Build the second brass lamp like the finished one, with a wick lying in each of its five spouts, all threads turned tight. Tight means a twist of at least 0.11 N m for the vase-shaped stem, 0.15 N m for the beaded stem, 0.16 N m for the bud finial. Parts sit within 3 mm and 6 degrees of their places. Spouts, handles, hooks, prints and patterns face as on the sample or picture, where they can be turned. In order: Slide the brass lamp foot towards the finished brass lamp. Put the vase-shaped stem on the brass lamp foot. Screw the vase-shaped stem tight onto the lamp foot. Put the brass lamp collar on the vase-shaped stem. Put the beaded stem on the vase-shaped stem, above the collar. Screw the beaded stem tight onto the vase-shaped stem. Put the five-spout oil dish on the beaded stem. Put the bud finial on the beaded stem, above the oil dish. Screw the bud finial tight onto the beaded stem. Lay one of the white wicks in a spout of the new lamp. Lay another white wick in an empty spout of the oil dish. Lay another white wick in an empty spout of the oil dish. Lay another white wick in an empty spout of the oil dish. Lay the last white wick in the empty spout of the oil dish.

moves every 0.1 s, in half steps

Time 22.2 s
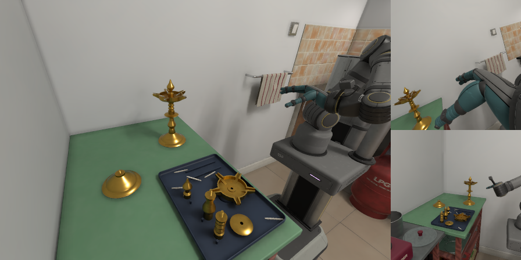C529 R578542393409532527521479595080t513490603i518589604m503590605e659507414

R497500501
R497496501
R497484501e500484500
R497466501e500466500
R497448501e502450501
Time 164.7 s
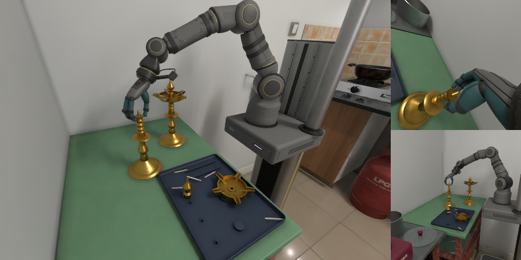C529 R458560384500600502446501416031t513518605i518562605m504561605e542486430

R499498502497374498500
R499498502497374498500
R500500504498378499500
R499500502498386499500
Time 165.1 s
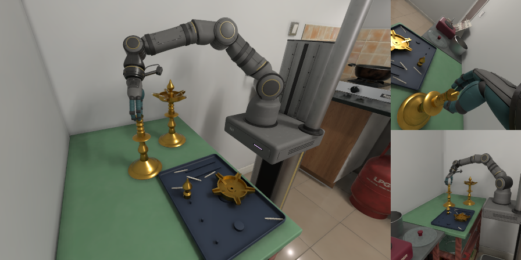C529 R458559384499600500517500401031t513518605i518562605m504561605e526499434

R500500500500402500500
R502500501501436498500
R502498501501468498500
hold
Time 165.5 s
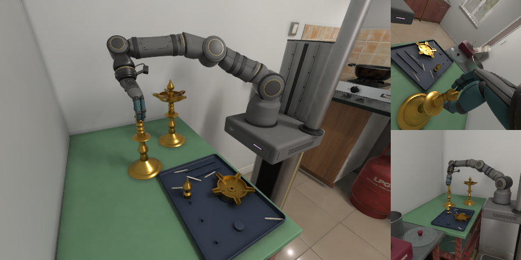C529 R458559385500600500551500414031t513518605i518562605m504561605e517513427

hold
hold
Rt500503500i500497500m500497500
R500500500500502500500t500505500i500495500m500495500
Rt500505500m500495500
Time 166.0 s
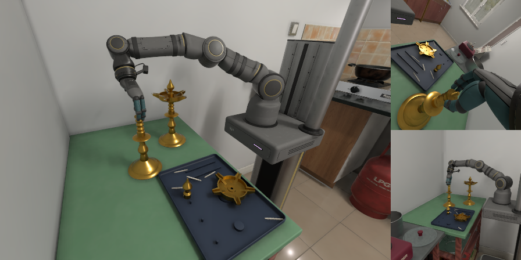C529 R458559385500600500551500414025t513520605i518558605m504558605e517514427

R500500500500504500500t499500500i500495500m500495500
Ri500495500m500500499
R499500502500508500500t500505499i500498499m500499499
R499500502500532500500t501511498i499497499m500498499
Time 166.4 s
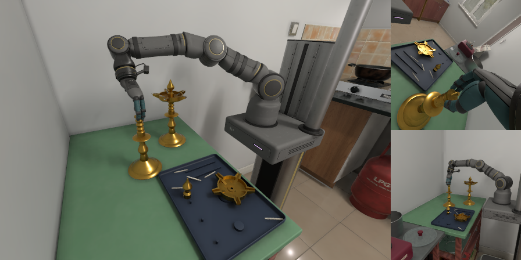C529 R458559384500600500549500413024t513520605i518556605m504557605e517513427

R499500502500564500500t501511498i499497499
R501498503500598500500i499495499m500496499
R500498500500620500500
R500498500500632500500
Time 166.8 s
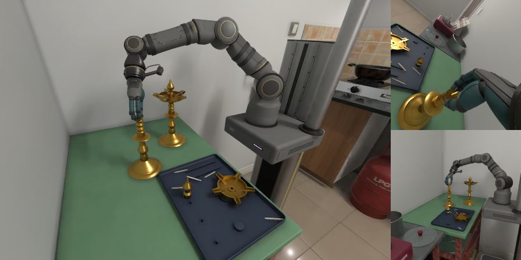C529 R458559384501600500495500400023t513522605i518557605m503557605e527498434

R498498499500636500500t501510498i500494499
R497498501500636500500t501511497i500493498m500496499
R497498501502634501500t501512497i500492498m500495499
R497496501501628503500
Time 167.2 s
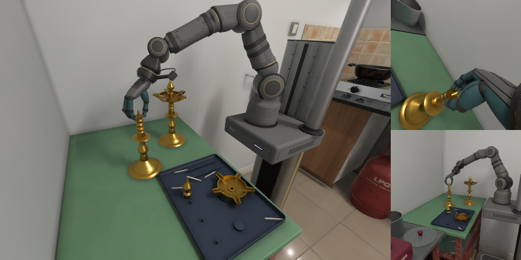C529 R458559384501600501432501427022t513522605i518557605m503557605e543485429

R496496500501618503500t500510497i499493498
R496496500499614502500t500509498m500496499
R496496500499614502500i499494498
R497496501499620502500t500508498
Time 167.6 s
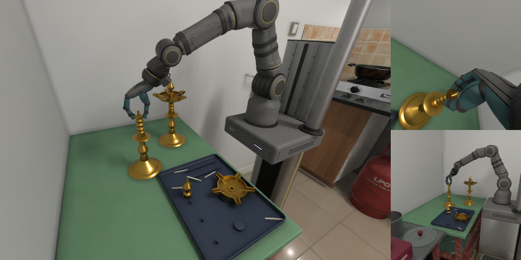C529 R458559384501600500400501495022t513521605i518557605m503557606e551483416

R497496501501628503500
R498496503501634503500t500510498
R499498502502638501500t500509498i500495499
R501498503502638501500t500510498
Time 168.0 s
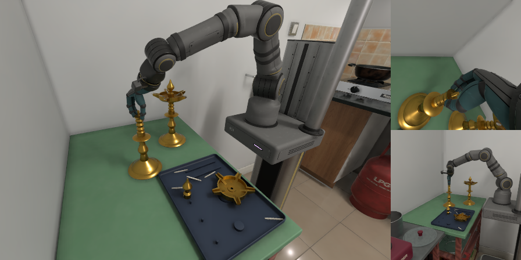C529 R457559384501600499425501567023t513521605i518556605m503556606e549489401

R501500503502638501500t500511497i499494499
R501500503500630500500t500512496i499493498
R501500503500620500500t501513496m501496498
R501500503500590500500t501513497
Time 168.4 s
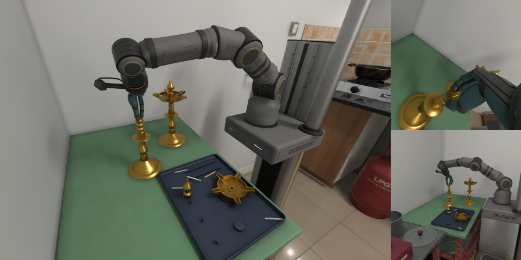C529 R457559384500600500492500600022t512522604i518556605m503557605e536507391

R502498504501554498500
hold
Rt501511498i500494499m500496499
R502498501t501510498i500495499m500497499
